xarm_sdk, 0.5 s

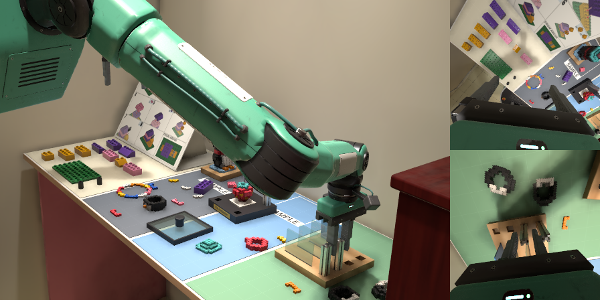R 490 -548 74, 0 0 -100, -95 31 0, 30. L 659 240 291, 0 0 -100, 29 -96 0, 110. Base. Camera -616 -992 709, 78 53 -34, 57 -82 2
right.set_servo_cartesian([490.0, -547.8, 73.5, -180.0, -0.3, -108.2])
right.set_gripper_position(235)
left.set_servo_cartesian([659.4, 239.9, 290.8, 179.8, -0.2, 17.1])
left.set_gripper_position(850)
base.move(0.0, 0.0, 0.0)

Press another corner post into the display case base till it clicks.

right.set_servo_cartesian([489.7, -548.1, 72.6, -179.9, -0.3, -108.3])
right.set_gripper_position(3)
left.set_servo_cartesian([659.2, 240.2, 290.9, 179.8, -0.2, 17.1])
base.move(0.1, 0.1, 0.0)
